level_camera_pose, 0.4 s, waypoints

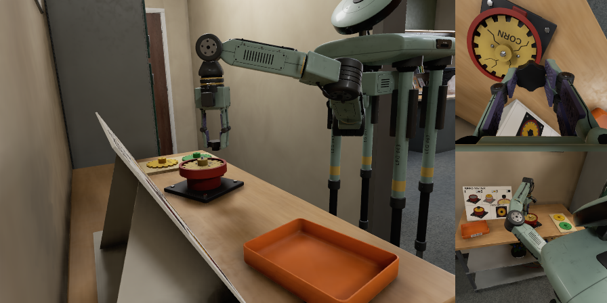R -43 165 852, -1 100 0, 96 0 -29, 39. Camera 317, -1 22 97, 100 5 0
R489541463499600500596500471039

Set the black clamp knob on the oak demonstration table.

R503542452500600500553500415001
